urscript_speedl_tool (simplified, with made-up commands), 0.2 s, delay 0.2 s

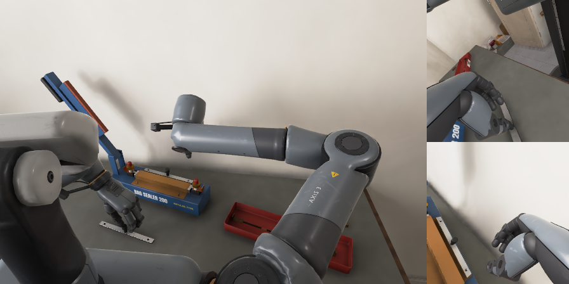R -86 471 684, 0 100 6, -6 -6 100, 25, tips 17 26 124, 25 67 125, 6 67 125, -13 40 66. L -263 615 514, 5 100 -2, -93 5 38, 25, tips 17 -26 124, 25 -68 125, 6 -67 125, -13 -40 66. Camera 673, -1 55 84, 100 2 0

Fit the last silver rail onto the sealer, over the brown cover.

right: speedl(in_tool([0.000, 0.000, 0.000, 0.00, 0.00, 0.00]), a=5)
right: rq_move(189)
right: set_thumb([0.000, 0.000, 0.000])
right: set_index([0.000, 0.000, 0.000])
right: set_middle([0.000, 0.000, 0.000])
right: set_ring([0.000, 0.000, 0.000])
left: speedl(in_tool([-0.003, 0.009, 0.002, 0.00, 0.00, 0.00]), a=5)
left: rq_move(188)
left: set_thumb([0.000, 0.000, 0.000])
left: set_index([0.000, 0.000, 0.000])
left: set_middle([0.000, 0.000, 0.000])
left: set_ring([0.000, 0.000, 0.000])
